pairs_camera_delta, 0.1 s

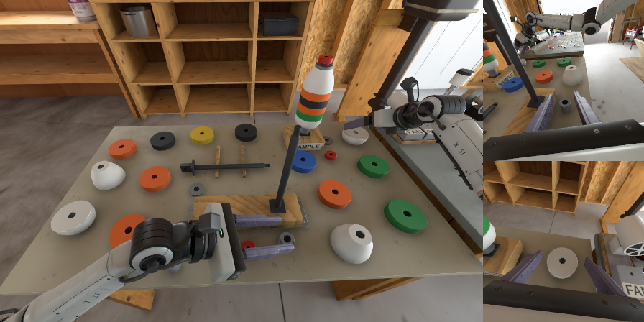R 444 -128 690, -4 -4 100, 100 -3 4, 108. L 87 163 419, 88 12 47, 26 70 -67, 52. Base. Head 0 46. Camera 490, 0 -69 -72

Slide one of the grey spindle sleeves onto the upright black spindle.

R: position x=+1 y=-1 z=+1 rotation rx=+0.1 ry=+0.4 rz=+0.1 | L: position x=+0 y=+0 z=+0 | base forward=+0 left=+0 turn_left=+0.0
